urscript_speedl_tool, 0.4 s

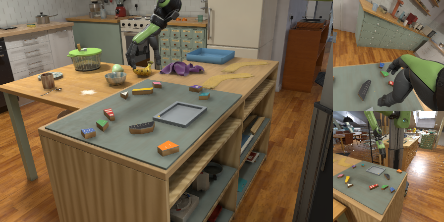R -82 255 1010, 4 100 -4, -97 3 -23, 75, tips 15 2 124, 24 90 126, 6 93 125, -10 40 66. Base. Camera 516, -1 40 92, 100 3 0

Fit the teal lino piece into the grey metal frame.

speedl(in_tool([-0.157, -0.167, 0.142, 0.11, 0.21, 0.32]), a=5)
rq_move(119)
set_thumb([0.000, 0.019, 0.000])
set_index([-0.001, -0.019, 0.001])
set_middle([0.002, -0.021, 0.000])
set_ring([0.000, 0.000, 0.000])
set_base([0.000, 0.000, 0.000])
